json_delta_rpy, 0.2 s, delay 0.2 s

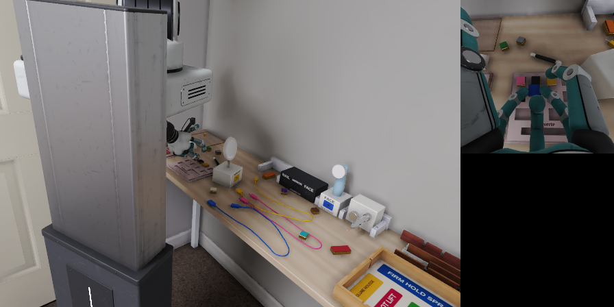R 517 151 64, 71 -26 -65, -70 -31 -64, 88, tips 0 -124 124, 35 -12 147, 8 9 147, 12 -17 93, -23 -8 147. Base. Camera -509 -475 625, 83 38 -42, 45 -89 9

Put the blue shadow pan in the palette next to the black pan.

{"arm": {"position": {"x": -0.6, "y": 0.4, "z": -4.8}, "grip": 0.54}}
